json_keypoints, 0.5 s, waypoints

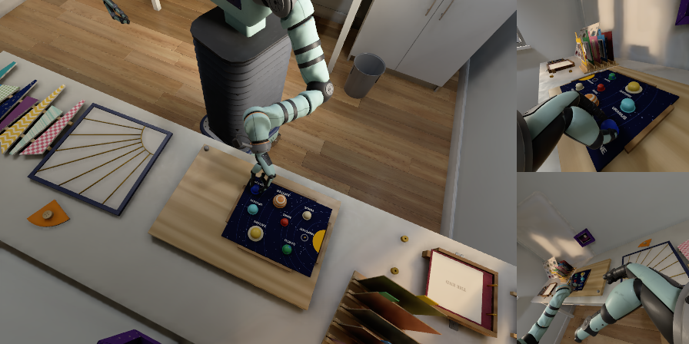R 393 -42 329, -45 86 -24, 88 38 -28, 81, tips 13 -10 103, 18 89 104, 3 90 105. L 452 525 50, 60 8 -80, 12 -99 -1, 9, tips 15 -24 104, 13 -54 105, 5 -38 53. Base. Camera 708 705 807, -35 -25 -90, -69 72 7
{"right": {"points": [446.7, -145.6, 358.4, 348.7, -61.4, 343.2, 437.4, -23.2, 315.1], "thumb": [12.6, -10.3, 103.3], "index": [17.8, 89.0, 104.3], "middle": [3.4, 89.6, 105.3]}, "left": {"points": [380.4, 515.4, 146.0, 453.7, 510.6, 50.1, 450.1, 539.3, 50.2], "thumb": [14.6, -24.0, 103.9], "index": [13.0, -53.5, 105.2], "middle": [5.2, -37.6, 53.3]}, "base": [0.0, 0.0, 0.000]}

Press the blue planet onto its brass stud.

{"right": {"points": [446.4, -145.8, 358.4, 348.6, -61.2, 343.3, 437.5, -23.4, 315.1]}, "left": {"points": [380.9, 516.0, 134.5, 453.2, 515.0, 38.1, 450.7, 534.9, 38.2], "thumb": [18.6, -63.9, 81.2], "index": [21.9, -14.0, 80.2], "middle": [5.8, -38.0, 52.1]}, "base": [-0.3, 0.8, 0.000]}
